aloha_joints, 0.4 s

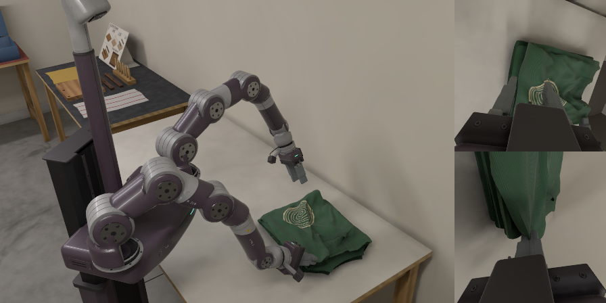R joints -41 62 55 43 -10 -40 -94, 489 214 81, 58 65 -49, 22 46 86, 4. L joints 61 54 17 79 47 32 -52, 372 568 149, 39 -10 -92, 69 -63 36, 48. Torso joints 838. Base. Camera 664 -891 1137, -32 80 -50, 94 34 -6
[1.059, 0.948, 0.294, 1.376, 0.816, 0.558, -0.904, 0.51, -0.710, 1.075, 0.962, 0.748, -0.177, -0.705, -1.639, 0.04, 0.838, 0.000, 0.000, 0.000]

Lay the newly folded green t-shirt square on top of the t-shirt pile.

[0.963, 0.842, 0.306, 1.514, 0.847, 0.452, -0.673, 0.51, -0.709, 1.075, 0.962, 0.748, -0.177, -0.705, -1.639, 0.02, 0.838, 0.000, 0.000, 0.000]
